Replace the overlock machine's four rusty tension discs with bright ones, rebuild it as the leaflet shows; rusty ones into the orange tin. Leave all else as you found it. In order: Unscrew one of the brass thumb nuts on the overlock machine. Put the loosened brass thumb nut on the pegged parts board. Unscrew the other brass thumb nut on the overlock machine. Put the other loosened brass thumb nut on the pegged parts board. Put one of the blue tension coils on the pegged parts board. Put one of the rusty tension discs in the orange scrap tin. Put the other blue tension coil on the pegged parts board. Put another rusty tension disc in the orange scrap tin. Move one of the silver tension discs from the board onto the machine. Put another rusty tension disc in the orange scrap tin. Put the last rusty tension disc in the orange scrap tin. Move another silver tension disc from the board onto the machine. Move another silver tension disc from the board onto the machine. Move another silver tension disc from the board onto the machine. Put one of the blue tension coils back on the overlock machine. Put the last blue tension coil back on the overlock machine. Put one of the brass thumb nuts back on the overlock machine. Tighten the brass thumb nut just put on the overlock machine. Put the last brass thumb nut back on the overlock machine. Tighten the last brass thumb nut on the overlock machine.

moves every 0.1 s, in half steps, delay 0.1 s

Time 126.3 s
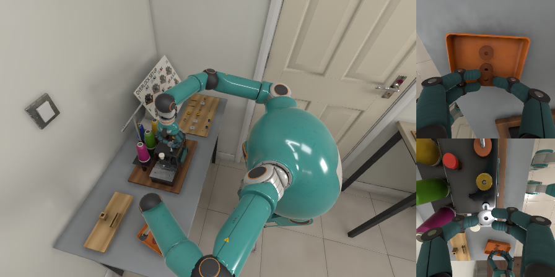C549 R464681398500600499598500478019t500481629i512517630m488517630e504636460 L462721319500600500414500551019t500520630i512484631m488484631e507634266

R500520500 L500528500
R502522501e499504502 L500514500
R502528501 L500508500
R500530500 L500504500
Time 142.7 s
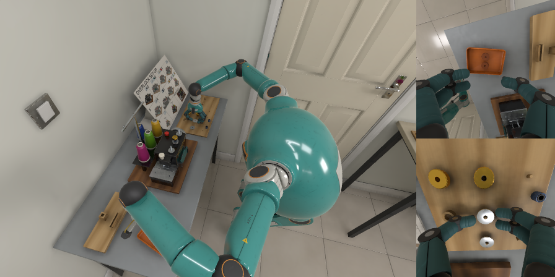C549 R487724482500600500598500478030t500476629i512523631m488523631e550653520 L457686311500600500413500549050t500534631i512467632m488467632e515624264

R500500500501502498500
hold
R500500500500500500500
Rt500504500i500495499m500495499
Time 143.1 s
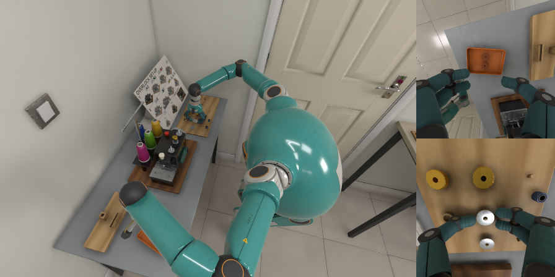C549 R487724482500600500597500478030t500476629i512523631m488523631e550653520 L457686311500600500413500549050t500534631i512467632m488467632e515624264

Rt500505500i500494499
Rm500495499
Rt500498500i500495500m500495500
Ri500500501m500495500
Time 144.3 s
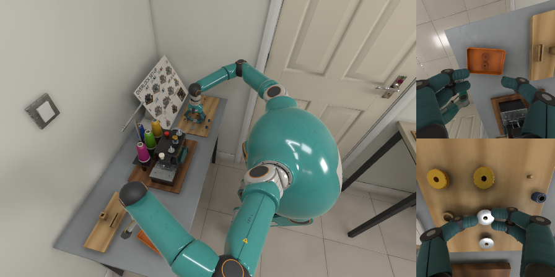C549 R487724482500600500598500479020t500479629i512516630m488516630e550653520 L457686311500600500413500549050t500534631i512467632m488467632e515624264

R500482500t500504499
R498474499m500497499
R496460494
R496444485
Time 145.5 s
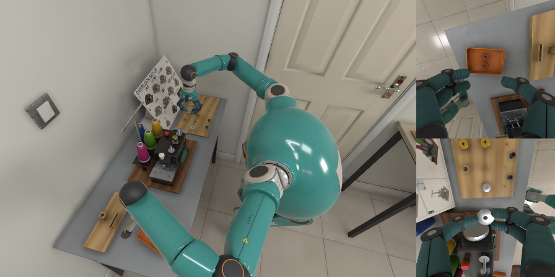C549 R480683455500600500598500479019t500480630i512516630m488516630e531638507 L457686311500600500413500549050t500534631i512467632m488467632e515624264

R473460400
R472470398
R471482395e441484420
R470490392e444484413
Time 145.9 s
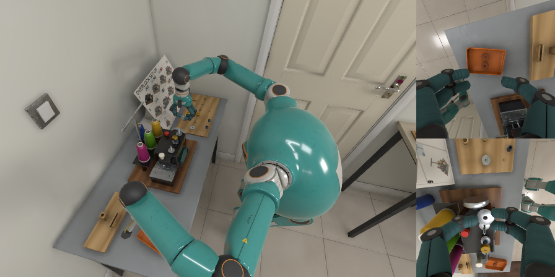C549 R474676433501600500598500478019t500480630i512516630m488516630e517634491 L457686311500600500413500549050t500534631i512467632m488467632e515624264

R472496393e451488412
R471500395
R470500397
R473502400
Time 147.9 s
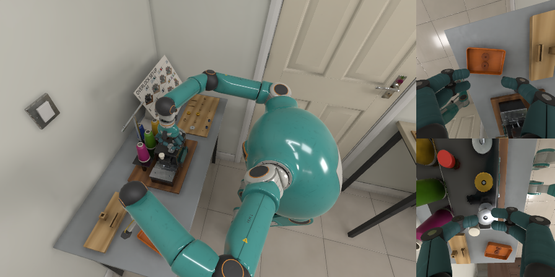C549 R465684397500600500598500478019t500480630i512516631m488516630e504637460 L457686311500600500413500549050t500534631i512467632m488467632e515624264

R500526500
R501524498
R500518500
R500510500
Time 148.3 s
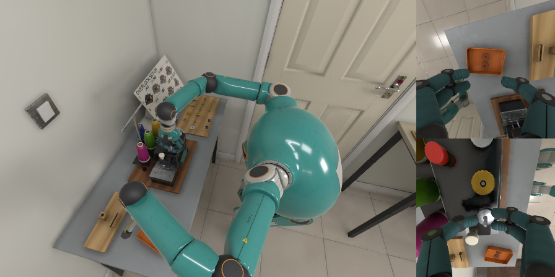C549 R465690397500600500598500479019t500480630i512517631m488516630e504640460 L457686311500600500413500549050t500534631i512467632m488467632e515624264

hold
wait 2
Rt500502499i500499500m500498499
Rt500501500i500499500m500499500
Rt500499500i500501500m500501500
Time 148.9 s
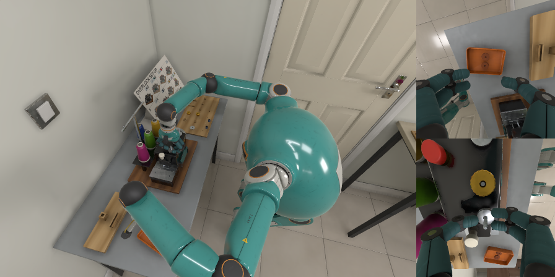C549 R465690397500600500598500479019t500480630i512517631m488516630e504640460 L457686311500600500413500549050t500534631i512467632m488467632e515624264

R500500500t500497500i500503500m500503500
R500492500t500495500i500505500m500505500
R500482500i500505500m500505500
R500468500t500498500i500504500m500504500
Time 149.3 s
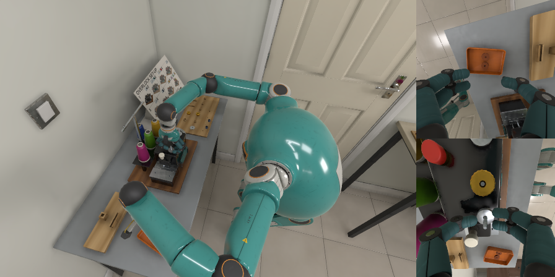C549 R465689397500600500598500479026t500476630i512520631m488520631e504639460 L457686311500600500413500549050t500534631i512467632m488467632e515624264

R500456500
R500442500
R502438505t500501500m500501500
R509456533
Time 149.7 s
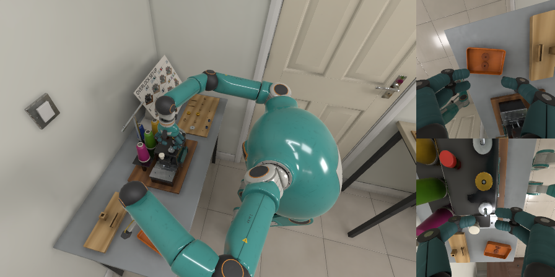C549 R465678397500600500598500479030t500475630i512523631m488522631e505633459 L457686311500600500413500549050t500534631i512467632m488467632e515624264

R518478564e515488561
R523494586e523498582
R526502593e529504587
R527504595e535508588
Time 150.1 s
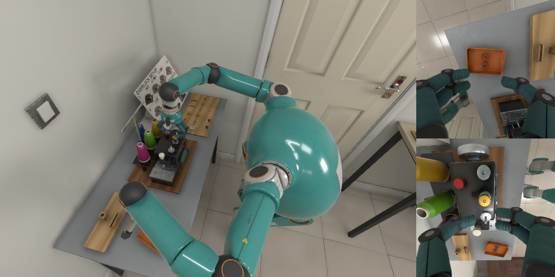C549 R468674412499600500598501479030t500476630i512523631m488523631e509632476 L457686311500600500413500549050t500534631i512467632m488467632e515624264

R527508595e540510584
R528516594e544510579
R526526593
R524538589
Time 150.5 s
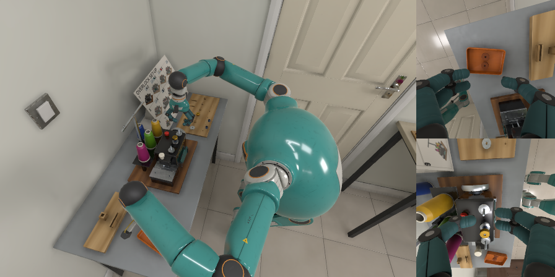C549 R474676433499600500598501479030t500476630i512523631m488523631e519635494 L457686311500600500413500549050t500534631i512467632m488467632e515624264

R523546582
R523558577
R520566569
R518574564
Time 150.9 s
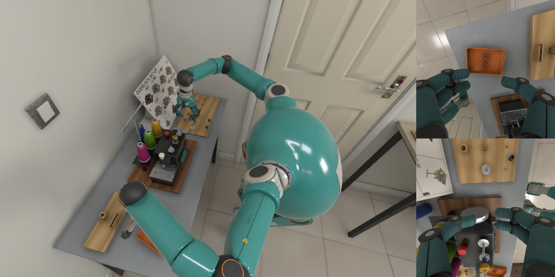C549 R479688451499600500598501479030t500476630i512523631m488523631e530642507 L457686311500600500413500549050t500534631i512467632m488467632e515624264

R516580559
R515580552
R514576545e533522523
R510560534500502500500
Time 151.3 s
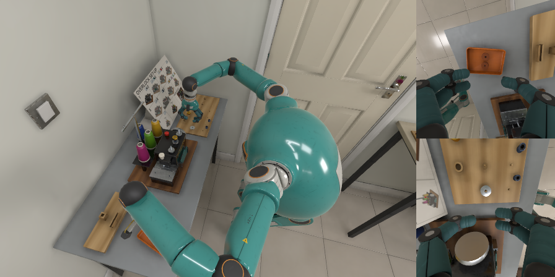C549 R482705463500600500598500479030t500476630i512523631m488523631e539648514 L457686311500600500413500549050t500534631i512467632m488467632e515624264

R507540523
R503520512
hold
hold
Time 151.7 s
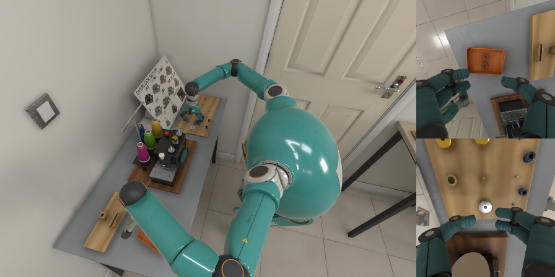C549 R484712467500600500598500478030t500476630i512523631m488523631e541650515 L457686311500600500413500549050t500534631i512467632m488467632e515624264

hold
R501514498
R499528497
R500540500
R500542500501498498500
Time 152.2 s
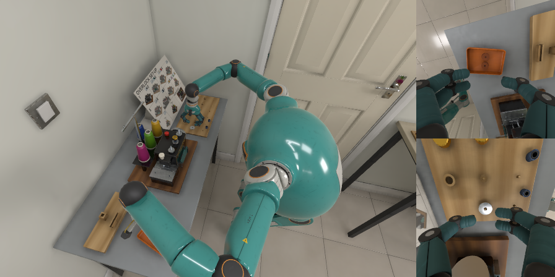C549 R483716467500600500598500478030t500476630i512523631m488523631e541653515 L457686311500600500413500549050t500534631i512467632m488467632e515624264

R500534500
R500524500
R500516500
R500508500
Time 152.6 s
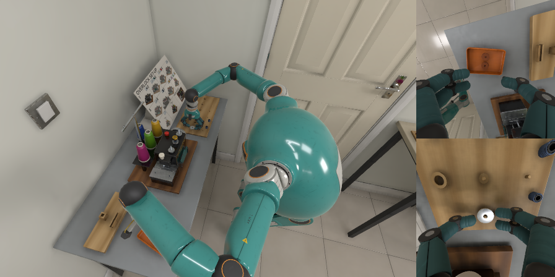C549 R484723467500600500598500479030t500476630i512523631m488523631e540656514 L457686311500600500413500549050t500534631i512467632m488467632e515624264

hold
hold
Rt500504500i500495500m500496500
R500502500t500505500m500495500
Ri500495500m500495500
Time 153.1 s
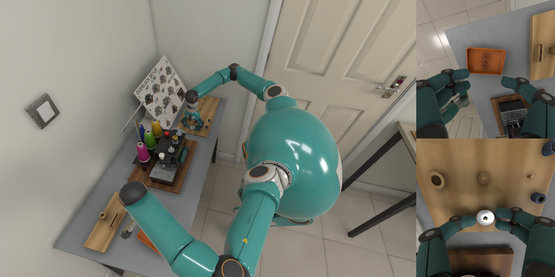C549 R483724467500600500598500479026t500478630i512521631m488521631e540656514 L457686311500600500413500549050t500534631i512467632m488467632e515624264

Rt500498500i500494500m500495500
R502500501i500500499m500495500
Rt500500499i500499499m500499499
Rt500504498i500498499m500500499
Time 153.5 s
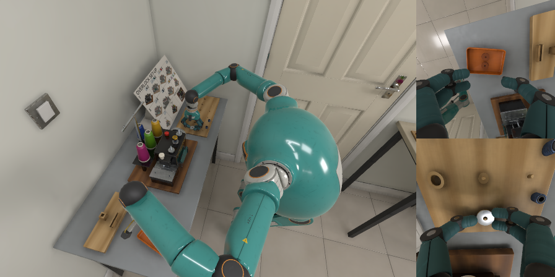C549 R484724467500600500598500479022t500477630i512517631m488516631e541656514 L457686311500600500413500549050t500534631i512467632m488467632e515624264

Ri500498499
Rt500504499i500497499m500499500
R500500500500498500500m500498500
R500498500
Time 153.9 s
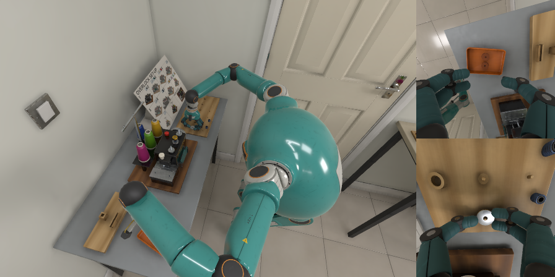C549 R484724467500600500598500479020t500480629i512517630m488517630e541656514 L457686311500600500413500549050t500534631i512467632m488467632e515624264

R500492500i500496499
R500484500t500503499m500498499
R500474500
R497458496500504500500m500498499
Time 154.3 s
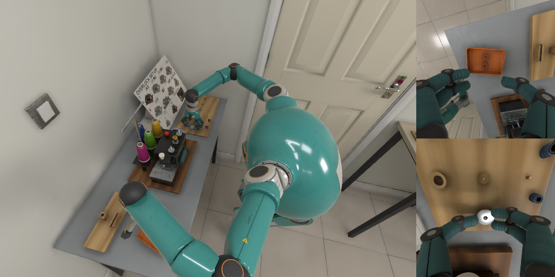C549 R484721467500600500598500480019t500480629i512516631m488516630e541655515 L457686311500600500413500549050t500534631i512467632m488467632e515624264

R495440491500506500500t500504499
R494420480500506500500
R490402471500508500500i500496498e477454487
R488396465500510500500e470448479
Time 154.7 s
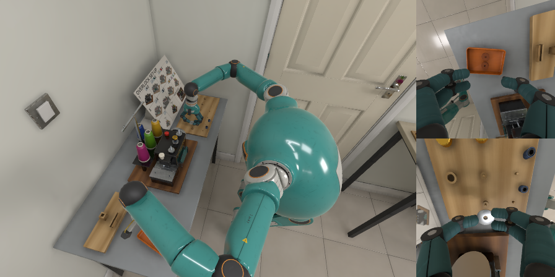C549 R483706464500600500597500475019t500480630i512516631m488516630e538647513 L457686311500600500413500549050t500534631i512467632m488467632e515624264

R486398460500510500500
R483408447500508500500
R479418432501508498500
R474436416501510498500
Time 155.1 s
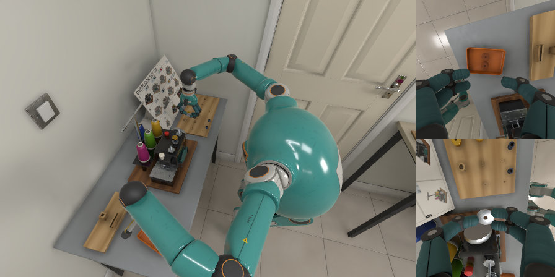C549 R480685454500600500595500469019t500480630i512516631m488516630e529638505 L457686311500600500413500549050t500534631i512467632m488467632e515624264

R470452406500510500500
R468470400500508500500e441480425
R469484403499508502500e446484423
R476494422499508502500e462490440
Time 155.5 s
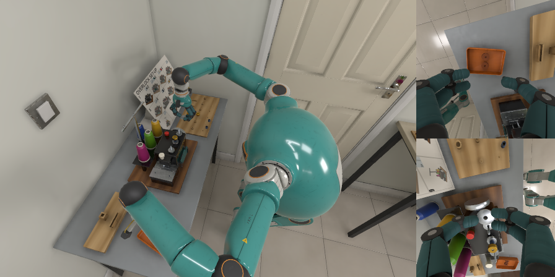C549 R474676436501600501593500463019t500480630i512516631m488516630e519635493 L457686311500600500413500549050t500534631i512467632m488467632e515624264

R484498446500506500500
R492500474
R497502492
R500502500499500502500
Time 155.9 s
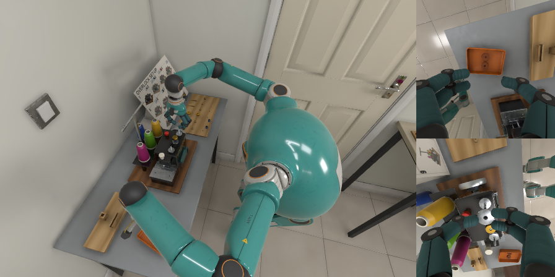C549 R471675423501600501591500459019t500480630i512516631m488516630e512633482 L457686311500600500413500549050t500534631i512467632m488467632e515624264

hold
hold
R500510504
R499522506
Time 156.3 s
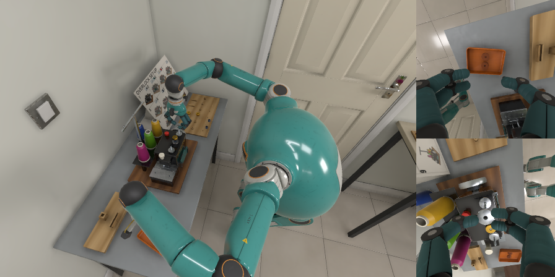C549 R471676423500600501591500459019t500480630i512516631m488516630e512633483 L457686311500600500413500549050t500534631i512467632m488467632e515624264

R500528504500502500500
R501528503
R501524503
R500520500
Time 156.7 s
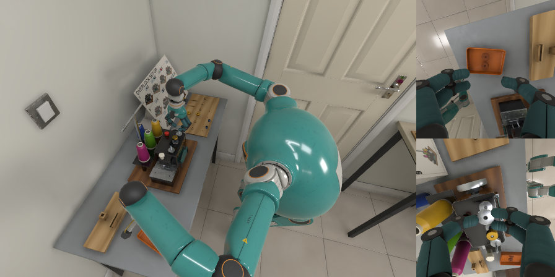C549 R471681424500600501591500458019t500480630i512516631m488516630e513637484 L457686311500600500413500549050t500534631i512467632m488467632e515624264

R500520500498500499500
R500524500
R500526500
R500524500
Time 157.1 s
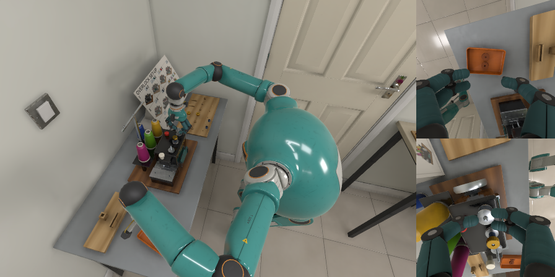C549 R471686424501600500591499458019t500480630i512516630m488516630e513640485 L457686311500600500413500549050t500534631i512467632m488467632e515624264

R500518500
R500510500
R500504500499500502500
hold
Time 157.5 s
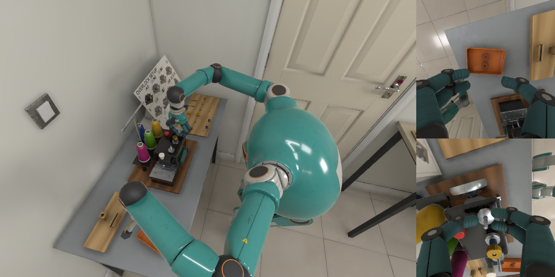C549 R471690424500600500591500458019t500480630i512516630m488516630e513642485 L457686311500600500413500549050t500534631i512467632m488467632e515624264

hold
Rt500503499i500497499m500499500
Rt500501500i500499500
Rt500499500i500501500m500501500
